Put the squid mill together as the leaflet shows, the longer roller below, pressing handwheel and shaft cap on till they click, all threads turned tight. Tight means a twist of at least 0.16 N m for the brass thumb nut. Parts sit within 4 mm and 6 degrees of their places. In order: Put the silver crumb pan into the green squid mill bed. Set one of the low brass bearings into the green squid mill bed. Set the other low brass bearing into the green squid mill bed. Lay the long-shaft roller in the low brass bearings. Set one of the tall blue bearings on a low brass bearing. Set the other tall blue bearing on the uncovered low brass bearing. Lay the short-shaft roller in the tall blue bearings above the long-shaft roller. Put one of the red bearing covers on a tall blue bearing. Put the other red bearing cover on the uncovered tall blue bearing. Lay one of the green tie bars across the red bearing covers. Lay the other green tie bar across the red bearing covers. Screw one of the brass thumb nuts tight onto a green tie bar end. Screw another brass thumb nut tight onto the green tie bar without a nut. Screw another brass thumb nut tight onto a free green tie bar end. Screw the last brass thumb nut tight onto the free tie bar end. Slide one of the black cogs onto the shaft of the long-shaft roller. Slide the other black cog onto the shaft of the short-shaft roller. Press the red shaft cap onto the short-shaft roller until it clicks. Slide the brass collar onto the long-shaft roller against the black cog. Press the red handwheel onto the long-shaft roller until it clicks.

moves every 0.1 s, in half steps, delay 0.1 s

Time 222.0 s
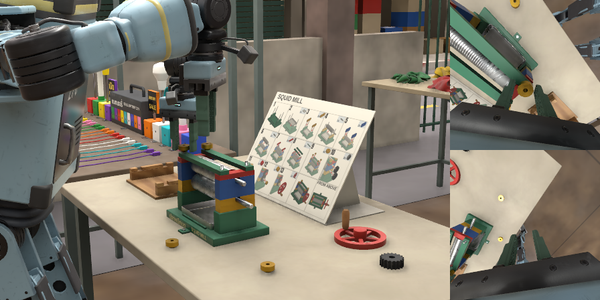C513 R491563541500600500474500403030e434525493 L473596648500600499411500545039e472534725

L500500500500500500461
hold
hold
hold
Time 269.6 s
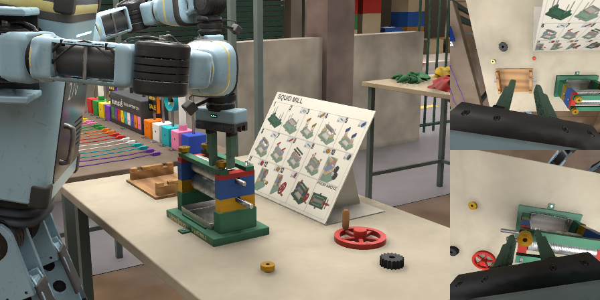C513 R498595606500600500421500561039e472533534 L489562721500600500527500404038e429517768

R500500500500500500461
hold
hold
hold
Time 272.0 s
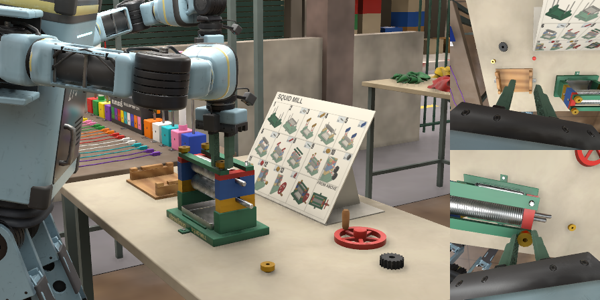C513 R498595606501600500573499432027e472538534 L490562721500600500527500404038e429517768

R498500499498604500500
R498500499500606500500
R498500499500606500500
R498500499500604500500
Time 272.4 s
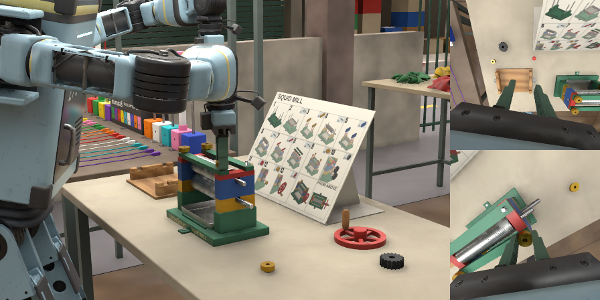C513 R498595606501600500503500400027e472539534 L490563721500600500527500404038e429517768

R498500500500604500500e500504502
R498500500500604500500
R498500500500604500500
R498500500500604500500 L500500500
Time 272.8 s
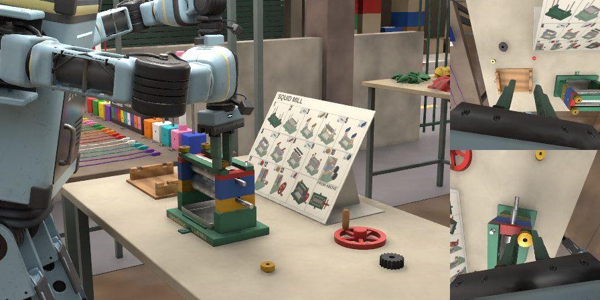C513 R498596606501600500432500427027e472541534 L490563721500600500527500404038e429517768

R498500500500598500500
R498500500500562500500
R500500500500522500500
hold
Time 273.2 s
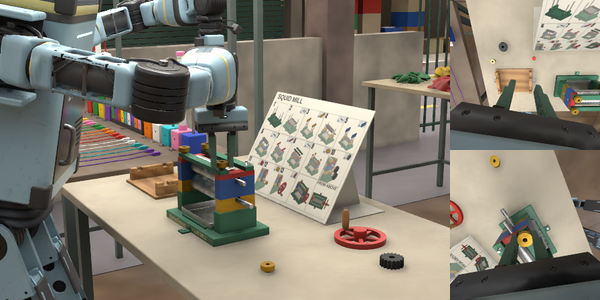C513 R498596606501600500401501483027e471543534 L490563721500600500527500404038e429517768

hold
R500500500500500500512
hold
hold
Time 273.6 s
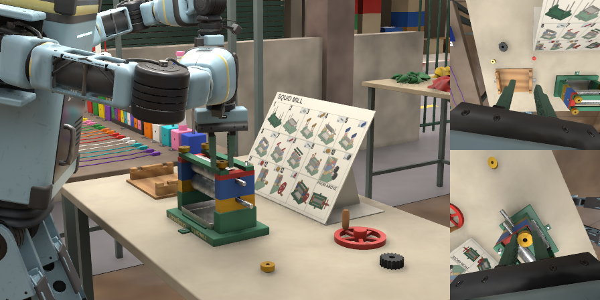C513 R498596606500600500401500485034e471543534 L490563721500600500527500404038e429517768

hold
R500500500500476500500
R500500500500434500500
R500500500500406500500e502484500
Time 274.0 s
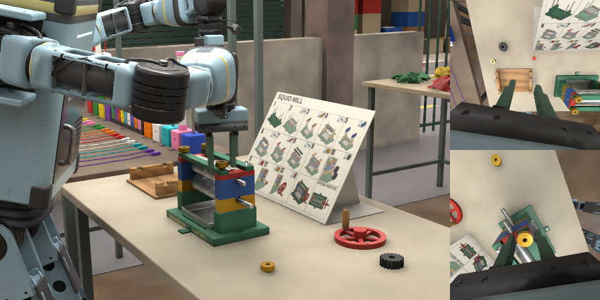C513 R498596606501600500404500471039e471543534 L490563721500600500527500404038e429517768

R500500500500398500500
R500498500500396500500
R500500500500394500500
R500500500500394500500
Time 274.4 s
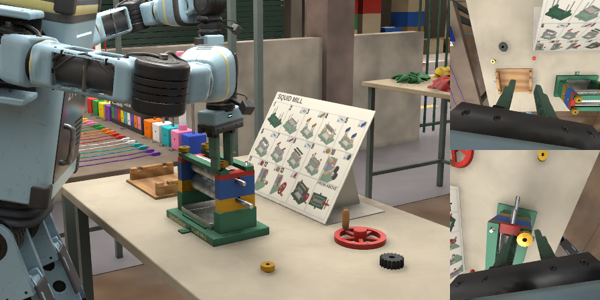C513 R498595606501600500451500413039e472540534 L490563721500600500527500404038e429517768

R500500500500396500500
R500500500500396500500
R500500500500396500500
R500500500500396500500e502486501
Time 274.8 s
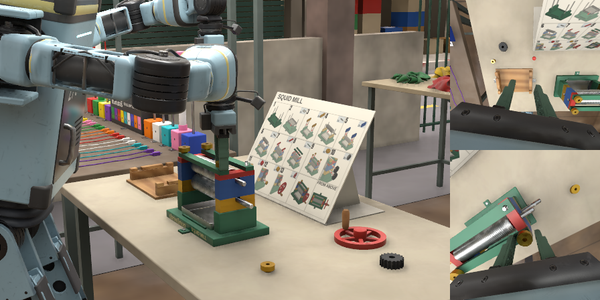C513 R498596606501600500527500404039e472539534 L490563721500600500527500404038e429517768

R500500500500396500500
R500500500500394500500
R500500500498394500500
R500500500500396500500
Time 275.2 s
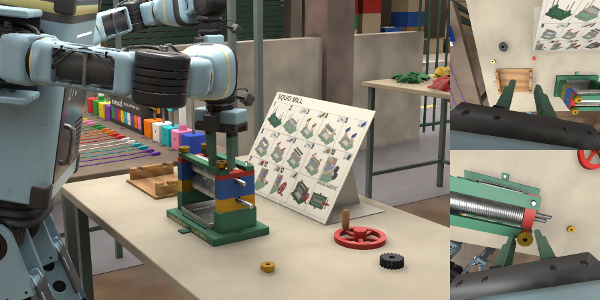C513 R498596606501600500587499451039e472537534 L490563721500600500527500404038e429517768

R500500500500396500500
R500500500500396500500
R500500500500396500500
R500500500500396502500
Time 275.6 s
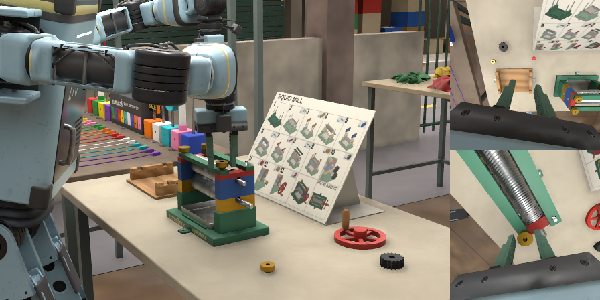C513 R498596606501600500596499527039e472536534 L490563721500600500527500404038e429517768

R500500500500394502500e502488501
R500500500500394500500
R500500500500396500500
R500500500500396500500
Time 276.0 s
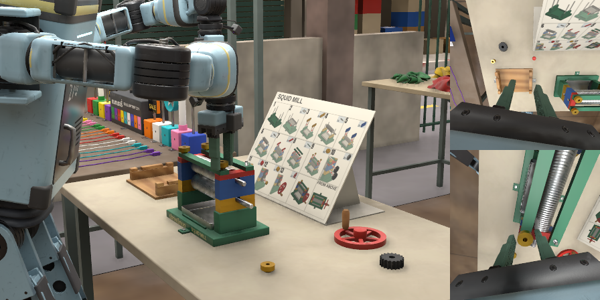C513 R498596606501600500549499587039e472534534 L490563721500600500527500404038e429517768

R500500500500396500500
R500500500500396500500
R500500500500394500500
R500500500500394500500e500490502
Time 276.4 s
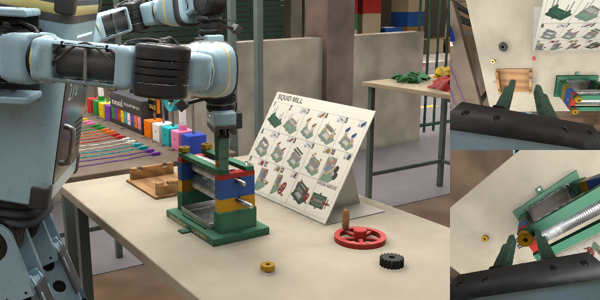C513 R498596606500600500473500596039e472534534 L490563721500600500527500404038e429517768

R500500500500396500500
R500498500500420500500
R500502500500460500500
hold
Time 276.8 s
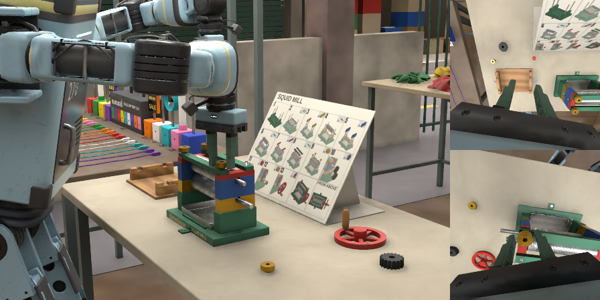C513 R498596606500600500420500560039e473532534 L489563721500600500527500404038e429517768

R500500500
R500500500500500500461
hold
hold
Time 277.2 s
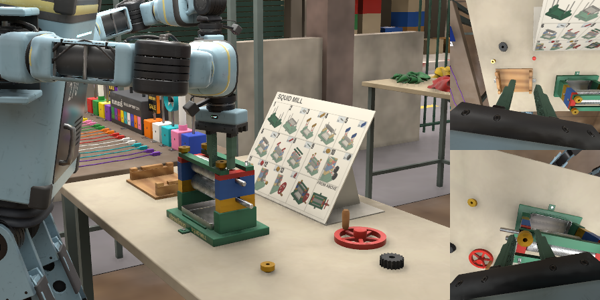C513 R498596606500600500419500559031e473532534 L490563721500600500527500404038e429517768

hold
hold
hold
R500500500500524500500
R500500500500566500500
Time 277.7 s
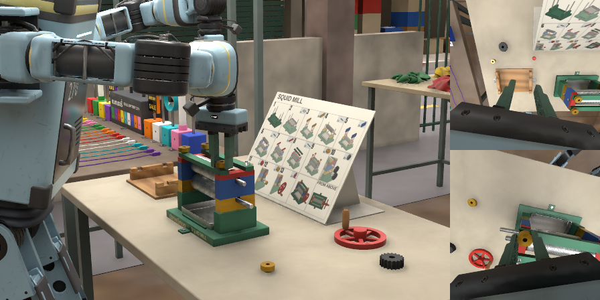C513 R498596606500600500420500560027e473532534 L489563721500600500527500404038e429517768

R500500500500596500500
R500500500500604500500
R500500500500604500500e500500500
R500500500500604500500
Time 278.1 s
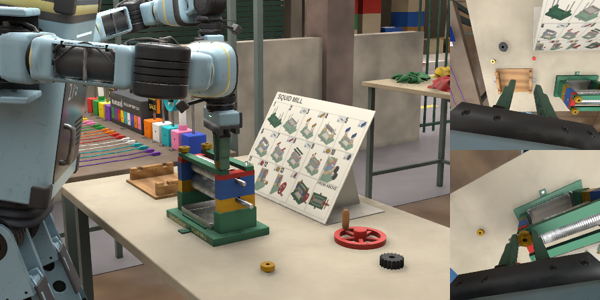C513 R498596606501600500477500597027e472534534 L490563721500600500527500404038e429517768

R500500500500604500500
R500500500500606500500
R500500500500606500500
R500500500500604500500
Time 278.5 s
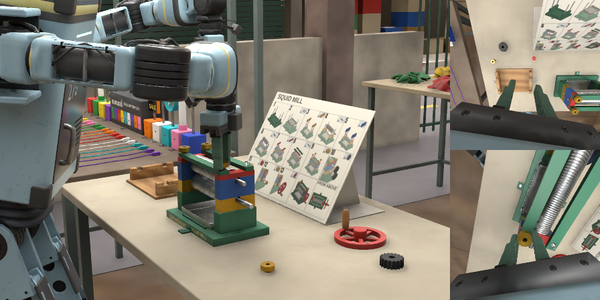C513 R498596606501600500553499585027e472534534 L490563721500600500527500404038e429517768

R500500498500604500500e500500500
R500500498500606500500
R500500498500606500500
R500500498500604500500
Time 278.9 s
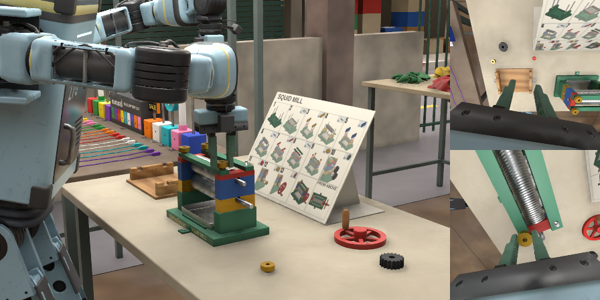C513 R498596606501600500597499523027e472535534 L490563721500600500527500404038e429517768

R500500498500604500500
R500500498500606500500
R500500498500606500500
R500500498500604500500e500502502
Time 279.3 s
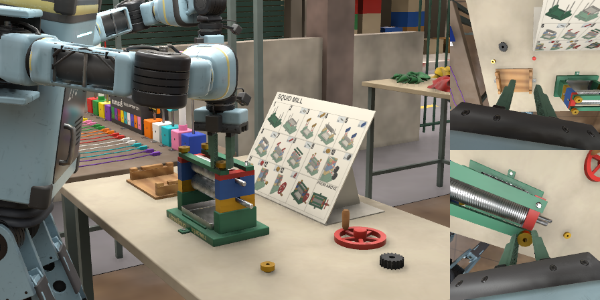C513 R498596606501600500585499447027e472537534 L490563721500600500527500404038e429517768

R500500498500604500500
R500500498500606500500
R500500498500606500500
R500500500500604500500
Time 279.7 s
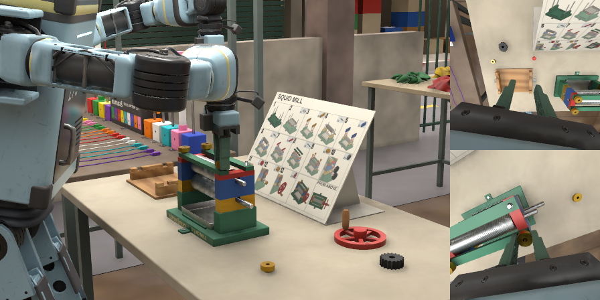C513 R498596606501600500522500403027e472538534 L490563721500600500527500404038e429517768

R500500500500604500500
R500500500500604500500
R500500500500606500500e500502500
R500500500500606500500
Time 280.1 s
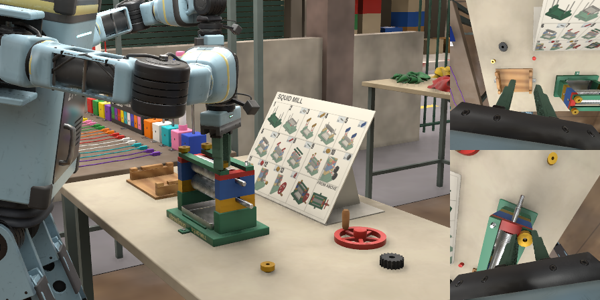C513 R498596606500600500447500415027e472541534 L490563721500600500527500404038e429517768

R500500500500604500500
R500500500500604500500
R500500500500582500500
R500500500500540500500
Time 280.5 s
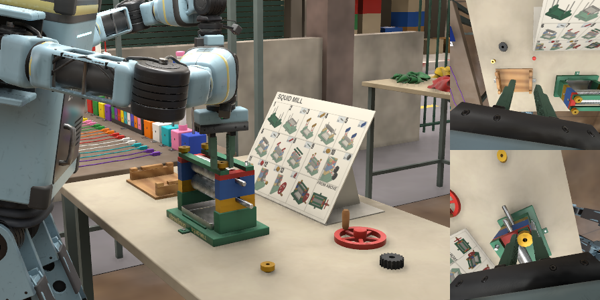C513 R498596606500600500403500475027e471542534 L490563721500600500527500404038e429517768

hold
hold
R500500500500500500512
hold
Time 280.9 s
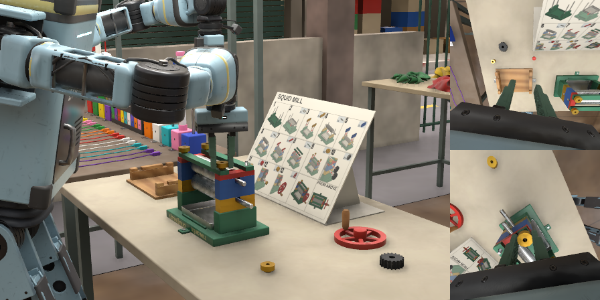C513 R498596606500600500401500485027e471543534 L490562721500600500527500404038e429517768

hold
hold
R500500500500492500500
R500500500500456500500
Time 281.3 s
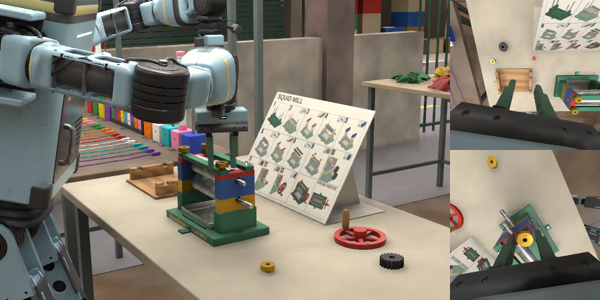C513 R498596606500600500401500484039e471543534 L490563721500600500527500404038e429517768

R500500500500418500500
R500500500500400500500
R500500500500396500500
R500500500500396500500e502484500
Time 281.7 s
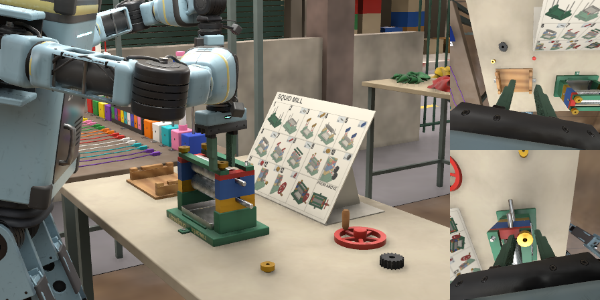C513 R498596606500600500427500431039e471542534 L490563721500600500527500404038e429517768

R500500500500396500500
R500500500500394500500
R500500498500394500500
R500498500500396500500
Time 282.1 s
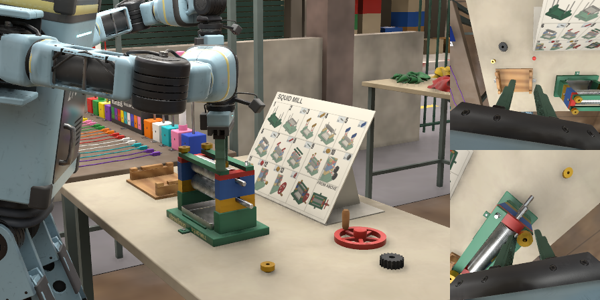C513 R498596606500600500498500400039e472539534 L490563721500600500527500404038e429517768

R500500500500396500500
R500500500500396500500
R500500500500396500500
R500500500500394500500e502488500
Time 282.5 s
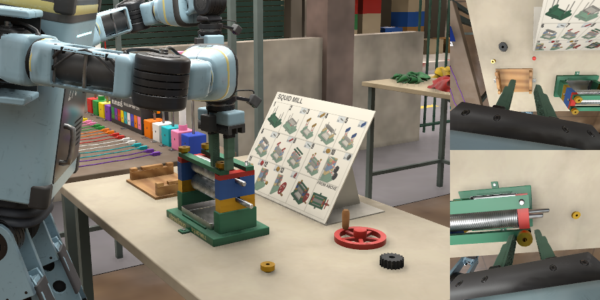C513 R498596606501600500569499427039e472538534 L490563721500600500527500404038e429517768

R500500500500394500500
R500500500500396500500
R500500500500396500500
R500500500500396500500
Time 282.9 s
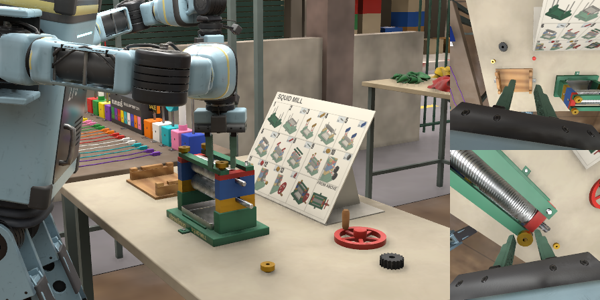C513 R498596606501600500600499498039e472536534 L490562721500600500527500404038e429517768

R500500500500396502500
R500500500500396502500
R500500500500394500500e500488502
R500500500500394500500
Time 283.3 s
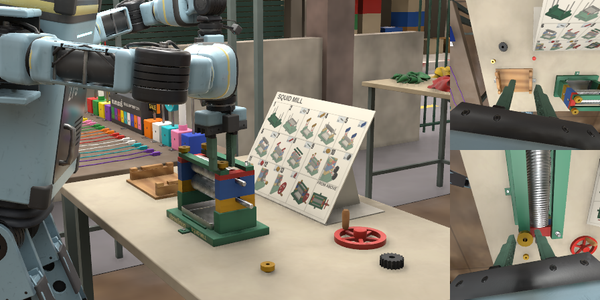C513 R498596606500600500573499569039e472536534 L490563721500600500527500404038e429517768

R500498500500396500500
R500502500500396500500
R500500500500396500500
R500500500500396500500
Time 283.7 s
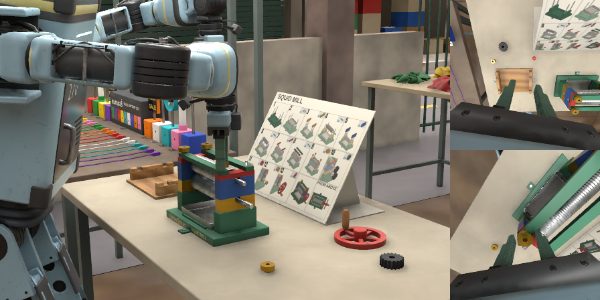C513 R498596606501600500503500600039e472534534 L490563721500600500527500404038e429517768

R500500500500394500500
R500500500500394500500
R500500500500402500500e502490501
R500500500500440500500
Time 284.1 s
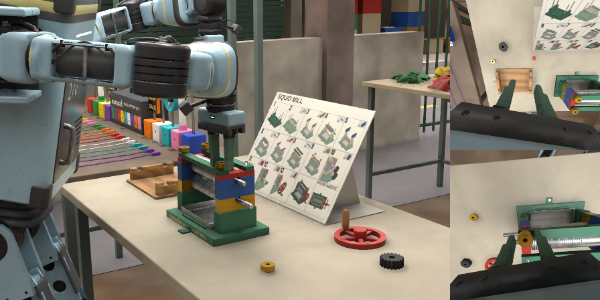C513 R498596606500600500431500573039e472533534 L490563721500600500527500404038e429517768

R500500500500478500500
hold
R500500500500500500461
hold
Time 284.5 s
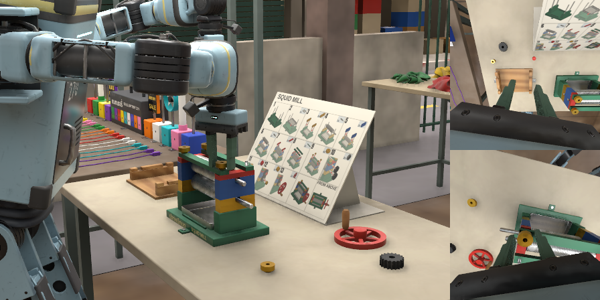C513 R498596606500600500419500559039e473532534 L490562721500600500527500404038e429517768

hold
hold
R500500500500508500500
R500500500500546500500
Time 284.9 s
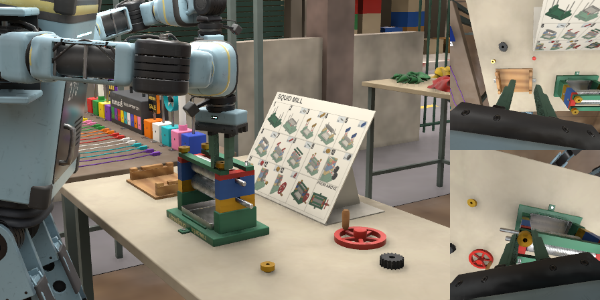C513 R498596606500600500420500559027e473532534 L490563721500600500527500404038e429517768

R500500500500580500500
R500500500500560500500
R500500500500524500500
hold
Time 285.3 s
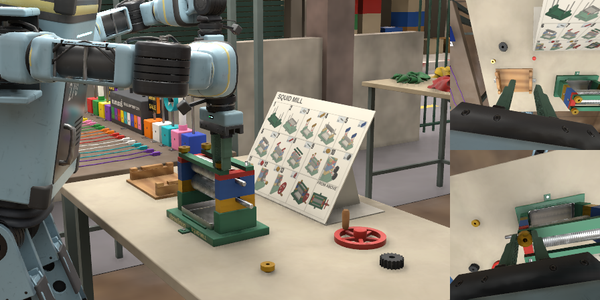C513 R498596606500600500449500586027e473533534 L490563721500600500527500404038e429517768

hold
R500500500500544500500
R500500500500590500500
R500500500500608500500
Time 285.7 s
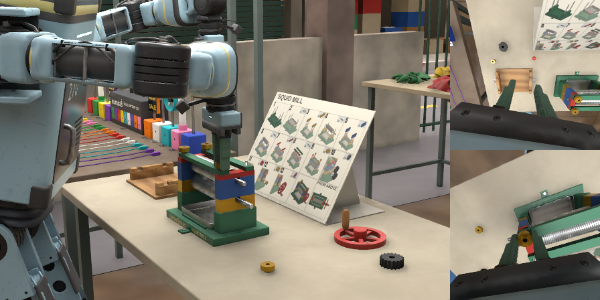C513 R498596606501600500471500596027e472533534 L490563721500600500527500404038e429517768

R500500500500610500500e500500500
R500500500500610500500
R500500500500610500500
R502500500500610500500
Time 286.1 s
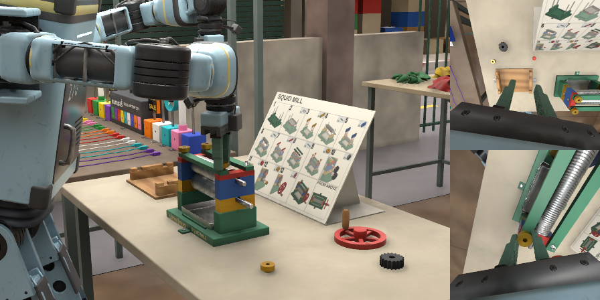C513 R498596606501600500550499587027e472534534 L490563721500600500527500404038e429517768

R500500498500610500500
R500500498500610500500
R500500498500610500500
R500500498500610500500e500500500
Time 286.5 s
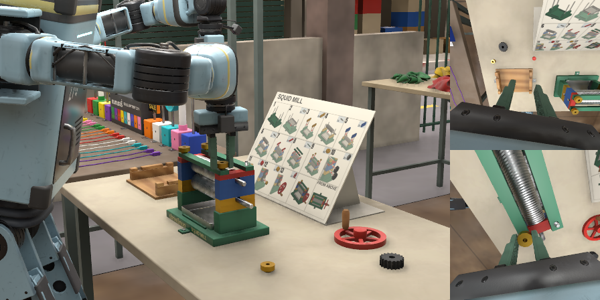C513 R498596606501600500598499522027e472536534 L490563721500600500527500404038e429517768

R500500498500610500500
R500500498500610500500
R500500498500610500500
R500500498500610500500
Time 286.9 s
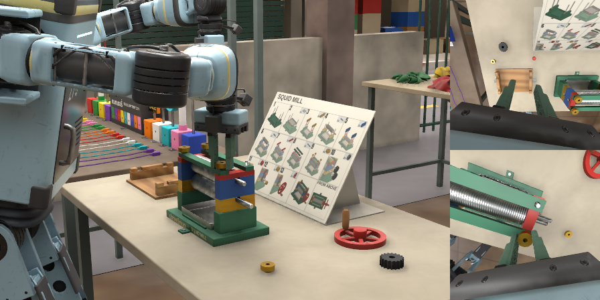C513 R498596606501600500583499444027e472537534 L490563721500600500527500404038e429517768

R500500498500608500500
R500500498500608500500
R500500498500610500500e500504500
R498500499500610500500
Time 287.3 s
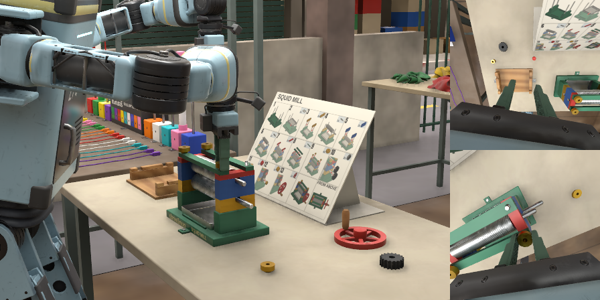C513 R498596606501600500515500401027e472539534 L490563721500600500527500404038e429517768

R498500499500610500500
R498500500500610500500
R498500500500606500500
R498500500500580500500
